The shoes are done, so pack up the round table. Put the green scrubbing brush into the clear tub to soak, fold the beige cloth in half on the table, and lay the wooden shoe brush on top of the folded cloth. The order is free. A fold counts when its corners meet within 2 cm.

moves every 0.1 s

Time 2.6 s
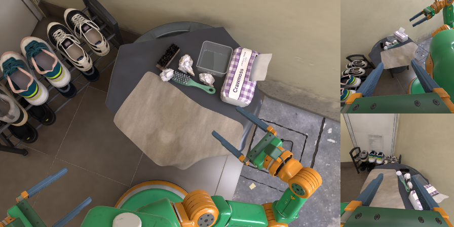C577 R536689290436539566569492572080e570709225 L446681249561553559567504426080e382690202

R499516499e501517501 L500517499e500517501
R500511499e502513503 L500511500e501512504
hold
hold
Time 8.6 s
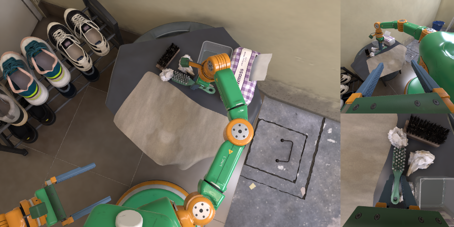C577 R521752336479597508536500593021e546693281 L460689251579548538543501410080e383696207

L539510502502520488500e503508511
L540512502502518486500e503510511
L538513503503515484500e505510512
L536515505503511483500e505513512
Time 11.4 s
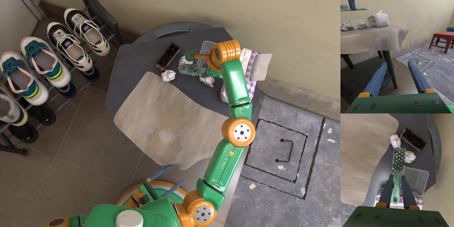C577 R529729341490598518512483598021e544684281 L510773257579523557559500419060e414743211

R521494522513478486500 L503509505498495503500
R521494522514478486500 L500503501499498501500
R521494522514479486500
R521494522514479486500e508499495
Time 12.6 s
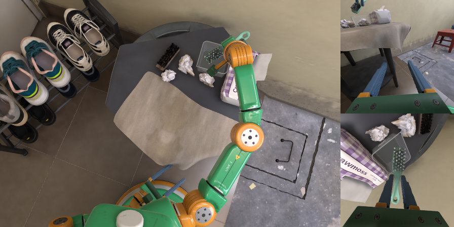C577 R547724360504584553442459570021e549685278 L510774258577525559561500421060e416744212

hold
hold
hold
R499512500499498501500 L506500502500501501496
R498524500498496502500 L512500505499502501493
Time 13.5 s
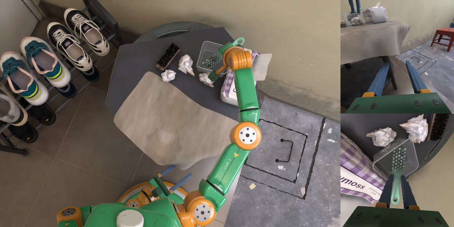C577 R546738360498586551438459567023e550690279 L518774262578528556558500418046e422743219

R498505498 L512500506499502502500
R499499497500499500500 L513500506499502501496
R500487492 L512499505499501501500
R500475485500501500504 L510499504499501501500
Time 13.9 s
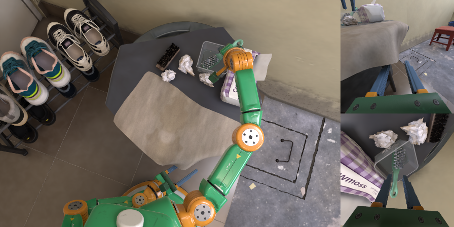C577 R546735358497586551438459567035e551690278 L524774264579531553556500417042e427742224

R500472478498504502500 L507500503
R501477471496508505510 L504500502500501501500
R502486462493515509500
R503494454491521512509
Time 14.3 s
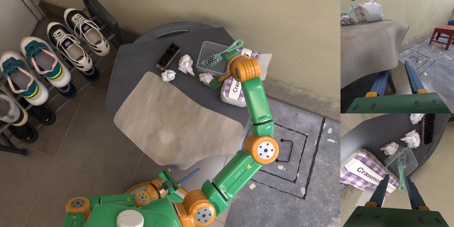C577 R547727345497589546454458578053e559688271 L525774265579532552555500416042e429741226

R504499451489524513500
R504501451488524514505
R505504451488524514500
R506508452488524514503
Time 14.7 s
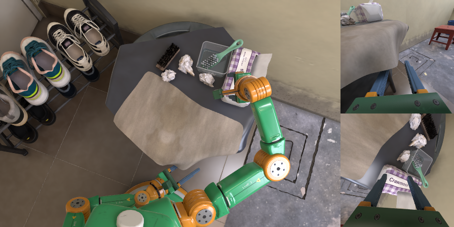C577 R549728324492594534494465594062e567693261 L525774265579532552555500416042e429741226

R507513453488524514500
R509517453488524514500
R511520454488523513500e508522472
R511522456488523513500e507519466
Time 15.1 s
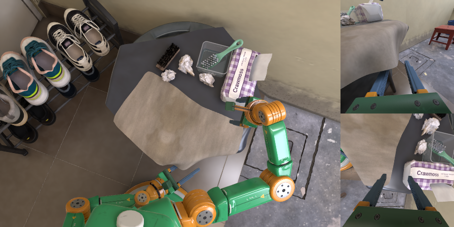C577 R554735305483596524533482593062e572702248 L525774265579532552555500416042e429740226

R510523458489523513500e506510461
R511521461490521512500e504503462
R507513475493513507500e502497475
R504505489496506503500
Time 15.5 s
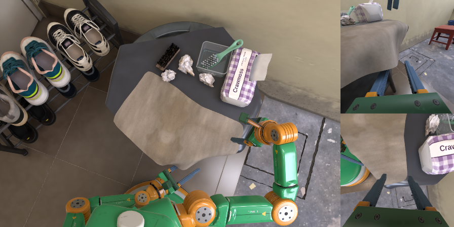C577 R558743292475595519556499583062e574704233 L525774265579532552555500416042e429741226

R501501496
hold
hold
hold
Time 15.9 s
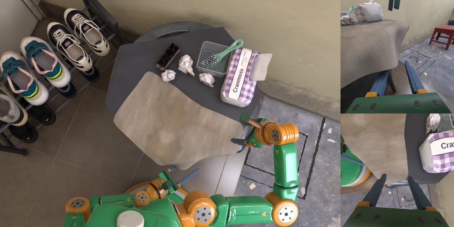C577 R558743291474595518557500582062e574704232 L525774265579532552555500416042e429741226

R499507500500500500489 L507501504499500500500
R498515500500501500478 L514502509499501501497
R498518500 L516503511499501502500
R498517499 L515503510499501502500
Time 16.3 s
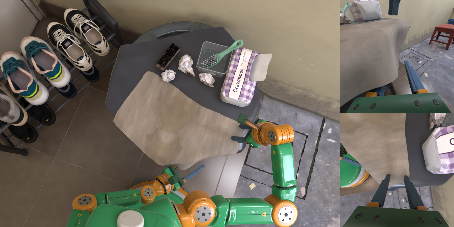C577 R557749292474595518557500582040e574705231 L531775269579534550554500416042e435739229

R499514499 L509501505
R499510500500501500495 L503499501
R499505500 L500499500500500500471
R499506500500500500490 L500501500500500500461
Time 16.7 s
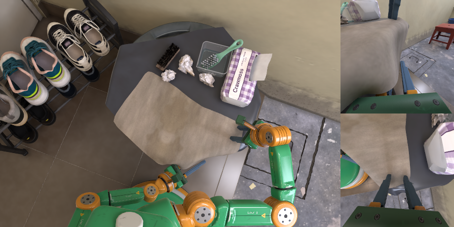C577 R557752292475595519558499582027e574705230 L533775270579534550553500415007e437738230

R499506500499500500490
R500506499499500500495
R500506500
R500506500499500500493
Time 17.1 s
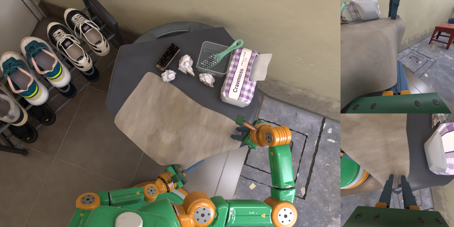C577 R557752292474595519558500582015e574705230 L533775270579534550553500415002e438738230

L500499500
R501506500500500500495 L500498499
R500506500 L501497499
R500506500499500499496 L501496499
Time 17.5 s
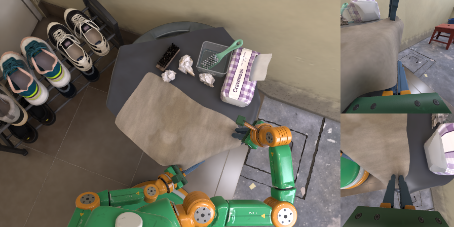C577 R557752292474595519558500582005e573705230 L533774269579534550553500415002e437738230

L500496499
R501506500 L500497498
L501497498
R500506500 L501497499
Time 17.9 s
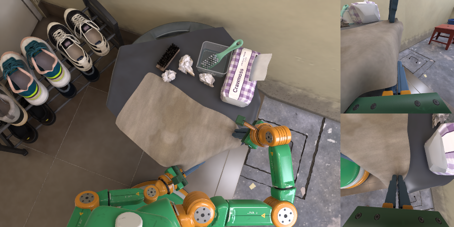C577 R557752291474595518557500582005e574705230 L533772268579534550554500416002e437737231

hold
hold
L500500500
hold
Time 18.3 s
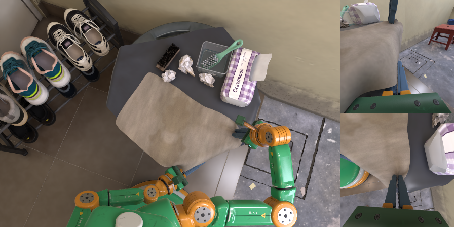C577 R557752291475595518557500582005e574705230 L533772268579534550553500415002e437737232

hold
hold
hold
hold
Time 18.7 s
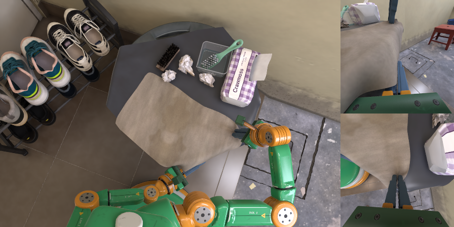C577 R557752291475595518557500582005e574705230 L533772268579534550553500415002e437737232

hold
hold
hold
hold
